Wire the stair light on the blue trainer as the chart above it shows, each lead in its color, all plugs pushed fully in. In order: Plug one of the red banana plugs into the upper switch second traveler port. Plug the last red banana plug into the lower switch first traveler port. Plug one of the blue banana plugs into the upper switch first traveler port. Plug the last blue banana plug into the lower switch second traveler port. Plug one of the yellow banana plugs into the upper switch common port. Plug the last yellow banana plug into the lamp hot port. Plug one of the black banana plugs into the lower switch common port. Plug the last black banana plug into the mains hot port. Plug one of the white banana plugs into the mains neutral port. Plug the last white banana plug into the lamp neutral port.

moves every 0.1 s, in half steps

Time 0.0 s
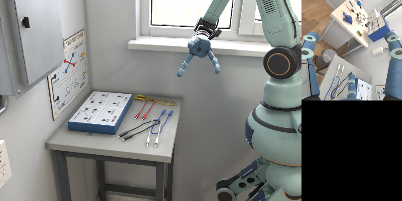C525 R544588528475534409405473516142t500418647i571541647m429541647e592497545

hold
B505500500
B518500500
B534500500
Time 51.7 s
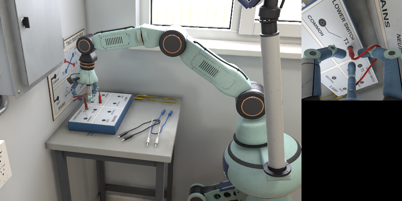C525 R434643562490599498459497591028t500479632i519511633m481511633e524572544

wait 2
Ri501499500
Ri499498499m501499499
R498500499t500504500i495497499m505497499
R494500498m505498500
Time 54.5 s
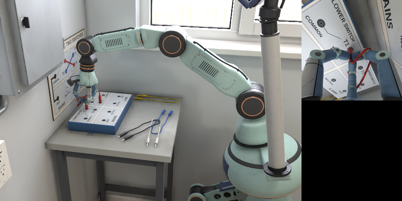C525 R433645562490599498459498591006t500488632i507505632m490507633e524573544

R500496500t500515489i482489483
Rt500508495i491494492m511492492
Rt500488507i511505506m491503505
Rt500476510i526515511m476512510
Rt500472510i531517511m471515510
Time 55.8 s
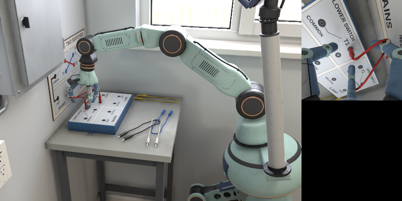C525 R434644562490599498459498591073t500459643i545526644m465520644e524573544

R501488503502500501500i496498500
R503480507502500504500i495497500m499501500
R512470515501500510500i495497500
R519462526504500517500i496497500
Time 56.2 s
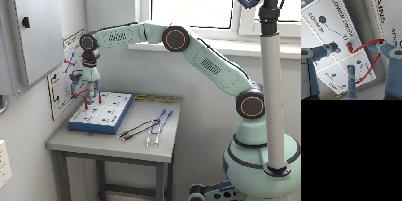C525 R435639564484599499459494591069t500459643i539522644m464520644e527568544

R529454537506500520500i496498500
R534450543508500524500
R537444550509500527500
R540444549507500526500
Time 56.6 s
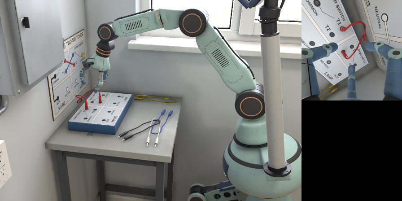C525 R442627574466594505462481590067t500459643i536521644m464521643e542554544

R548452540506498516500
R558468528508492503500
R576484518513482501500
R593498510521474508500
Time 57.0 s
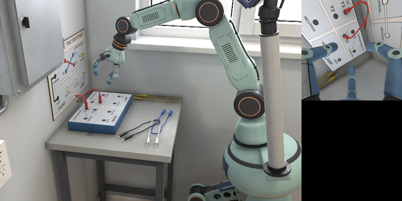C525 R456622580459591509454471584067t500459643i536521644m464521643e557543541

R604510500528474515500
R604518493531474518500t500503497i495497493m505497493
R604526490529474507500t500509493i490494489m511494489
R602530489521474492500t500513490i490494490m510494490
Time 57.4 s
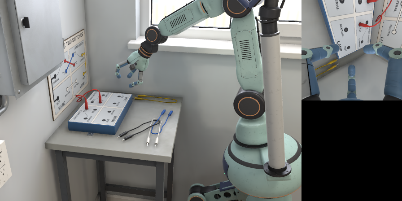C525 R479626578449584518442451565052t500465639i529517636m471517636e578534533

R597532488511474471500i491495494m509494494
R592530490501474453500i492495498m508495498
R582532490493474444500t500502499i495497500m505497500
R574532492486476439500t500502500i496497500m504498500
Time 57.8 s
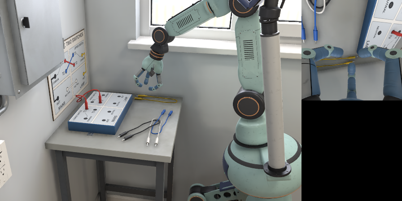C525 R499633576475596510418474551034t500472633i521512633m479512633e583533530

R569534492483476437500t500505500
R565538491482474439500t500500499i497498499m503498499
R556544493483476452500t500502498i493496497m507496497
R546548494488480464500t500501499i498499499m502499499
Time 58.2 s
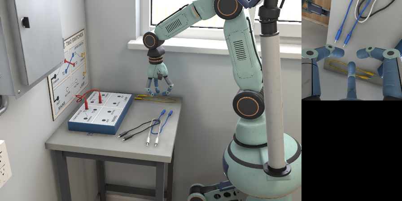C525 R512640574510599498408510537028t500474632i517510632m482510632e572536536

R531544496494488480500t500506498i494497497m505497497
R515538498t500501501i501501501m499501501
R507526500t500502501i503502502m497502502
R500514500
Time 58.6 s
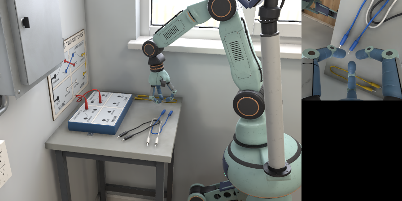C525 R517649573519598496407519531024t500478632i516509632m483510632e567538539

R500508500
hold
R500500500
hold
R500502500
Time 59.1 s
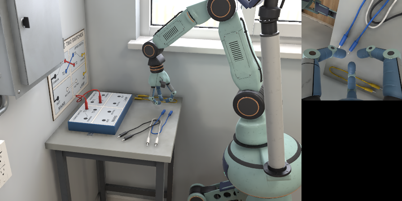C525 R517650573519598496407519532026t500479632i518510633m482511633e567538539

R501510498
R501518498
R499526497
R499530497
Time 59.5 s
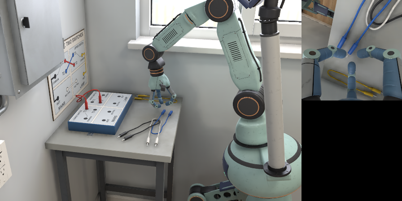C525 R517654572519598496407519532026t500479632i518510633m482511633e565539540

R499532497498502499500
R499532497
R499530497499502502500
R501526498
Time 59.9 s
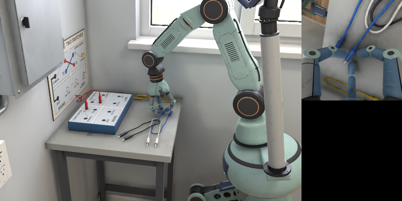C525 R517661572519598495408520533026t500479632i518510633m482511633e561541542

R501520498
R500514500t500505500i495497500m504497500
R500508500
R502506501t500505500m504498500
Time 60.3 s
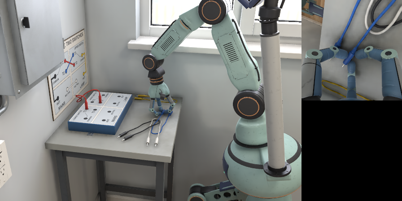C525 R517663572518598495407519533018t500483632i514508632m485508632e560542543

Rt500504500i496498500m504498500
Rt500499500i501501501m504498501
hold
R500506500m504498501
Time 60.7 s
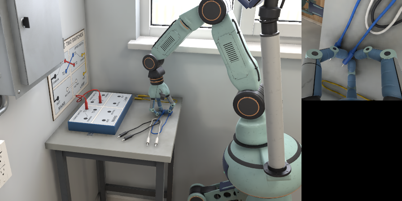C525 R517663572518598495407519533015t500482633i514507632m488506632e560542543

Rm504498501
Rm504498501
Rm504498501
Rt500503499i498500500m501499499
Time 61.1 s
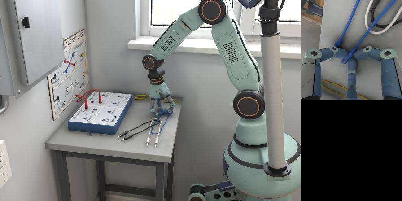C525 R517663572518598495407519533013t500481633i514507632m492505632e560542543

Rt500507497i494498497m504498496
Rt500510495i490495494m507496493
Rm508495493
Rt500509495i493495495m508493493
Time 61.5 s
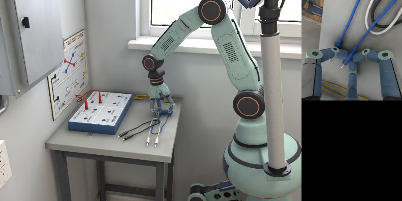C525 R517664572518598495407519533007t500484632i508507629m494506630e559542543

Ri495495496m507493494
R501500498m507493494
R501494498m508493494
R500486500
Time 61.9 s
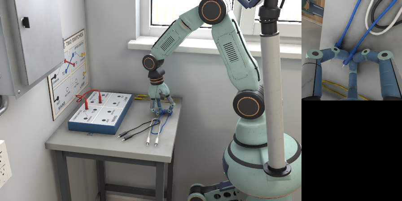C525 R517663572519598495407519533007t500484631i508507630m495507631e560542543

R500480500i495494495
R500474500
R497460501499500502500
R493444500497502505500
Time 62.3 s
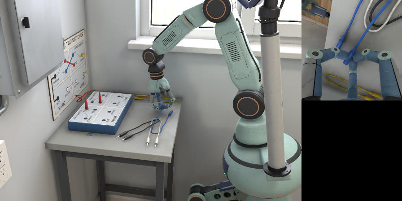C525 R517657572518598494407519533007t500484631i508507630m495507631e563540541

R485430498495504511500
R475422494492504516500
R468422491491504518500
R460422491491506518500
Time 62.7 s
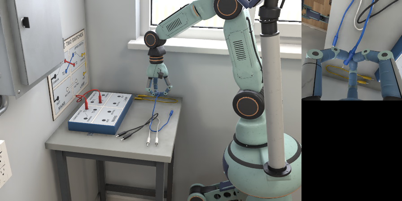C525 R511638570505599488407509535007t500484631i508507630m495507631e572536537

R459424490488506519500
R459426490488506519500
R459426490491506518500
R457424489491506518500
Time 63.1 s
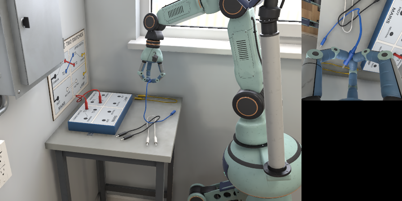C525 R501621568490598482408498539007t500484631i508507630m495507631e576535534

R457424489488506519500
R460422491488504519500
R465422492489504517500i494494494m507492492
R468420494489506517500
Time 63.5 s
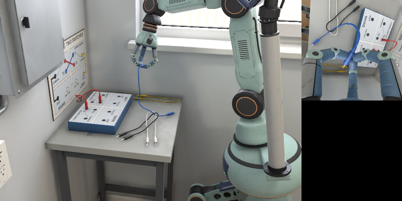C525 R492604565477594474410490543007t500484631i508507630m495507631e578534533

R479428496492504512500
R488438497496502507500
R494452498
R497466501
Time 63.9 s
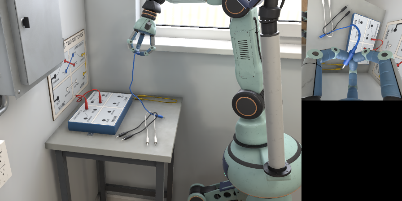C525 R490591565472592473412487545007t500484631i508507630m495507631e579534533

R498482499
hold
R500500500
hold
hold
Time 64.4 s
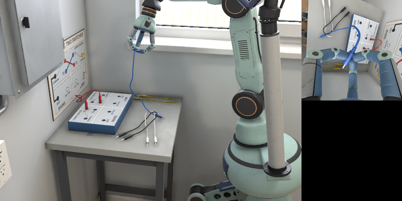C525 R490590565472592472412487545007t500484631i508507630m495507631e578534533

hold
hold
hold
hold
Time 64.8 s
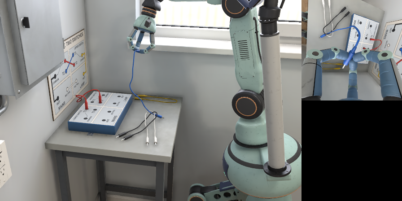C525 R490590565472592472412487545007t500484631i508507630m495507631e578534533

hold
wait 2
Rt500507497i493495494m507491493
hold
R503496502
